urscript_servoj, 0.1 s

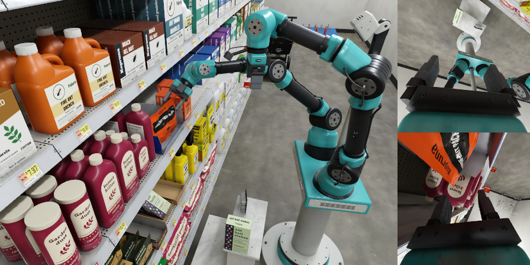R joints -32 54 44 5 44 -68, 805 159 656, 49 62 -61, -85 17 -51, 55. L joints -26 6 76 -18 106 30, 455 273 835, 0 0 -100, 13 -99 0, 94. Camera 492 1219 1212, 15 -83 -54, -99 -17 -1
servoj([-0.5585, 0.9411, 0.7652, 0.0874, 0.7749, -1.1842]) # right
rq_move(106) # right
servoj([-0.4604, 0.1123, 1.3266, -0.3227, 1.8475, 0.5261]) # left
rq_move(0) # left

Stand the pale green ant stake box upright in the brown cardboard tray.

servoj([-0.6020, 0.8204, 1.0133, 0.0487, 0.6509, -1.1305]) # right
